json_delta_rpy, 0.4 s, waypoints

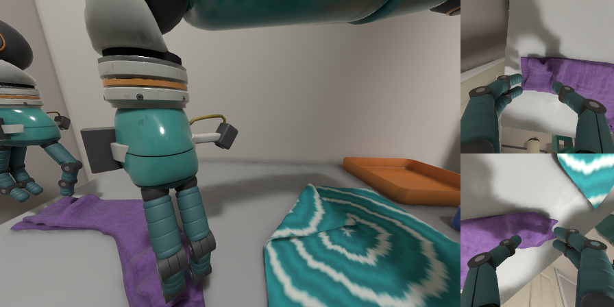R 319 87 58, 0 1 -100, -73 -68 0, 51, tips 0 -35 146, 12 34 147, -12 33 146. L 414 377 57, -1 0 -100, 19 -98 0, 47, tips 0 33 145, 12 -31 147, -12 -32 147. Base. Head 6 17. Camera 195 9 205, 95 10 -29, 10 -99 0

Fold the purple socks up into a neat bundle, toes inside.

{"right": {"position": {"x": 0.6, "y": 0.7, "z": 8.4}, "rotation": {"roll": -0.1, "pitch": 0.1, "yaw": 0.0}, "grip": 0.40, "thumb": {"thumb_x": 0.0, "thumb_y": 0.6, "thumb_z": -0.1}, "index": {"index_x": 0.0, "index_y": -0.3, "index_z": 0.1}, "middle": {"middle_x": 0.0, "middle_y": 0.1, "middle_z": -0.1}}, "left": {"position": {"x": 1.0, "y": -2.4, "z": 7.6}, "rotation": {"roll": 0.0, "pitch": 0.1, "yaw": 0.0}, "grip": 0.37, "thumb": {"thumb_x": 0.0, "thumb_y": -0.2, "thumb_z": -0.2}, "index": {"index_x": 0.0, "index_y": 0.9, "index_z": 0.0}, "middle": {"middle_x": 0.0, "middle_y": 0.0, "middle_z": 0.4}}, "base": {"forward": -0.1, "left": 0.1, "turn_left": 0.0}}
